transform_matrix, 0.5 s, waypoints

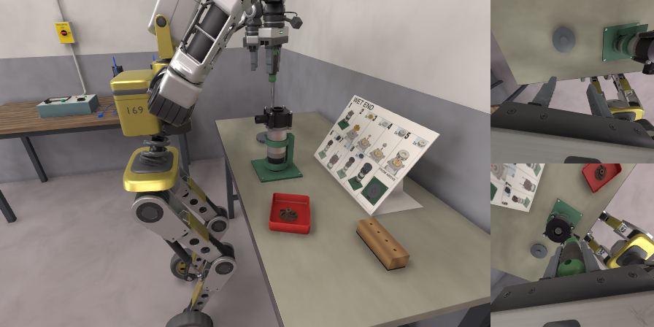R 361 7 407, 0 0 -100, -70 -72 0, 32. L 359 301 368, 0 0 -100, -31 -95 0, 58. Base. Camera 118 -868 565, 14 86 -49, 98 -17 -2
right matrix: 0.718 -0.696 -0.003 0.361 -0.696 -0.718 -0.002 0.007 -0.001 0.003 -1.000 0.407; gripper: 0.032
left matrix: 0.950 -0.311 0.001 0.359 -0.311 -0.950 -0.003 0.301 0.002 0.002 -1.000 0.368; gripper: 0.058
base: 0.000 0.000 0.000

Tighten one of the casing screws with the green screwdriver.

right matrix: 0.932 0.362 -0.003 0.361 0.362 -0.932 -0.007 0.008 -0.005 0.005 -1.000 0.407; gripper: 0.023
left matrix: 0.950 -0.311 0.001 0.360 -0.311 -0.950 -0.003 0.301 0.002 0.002 -1.000 0.367
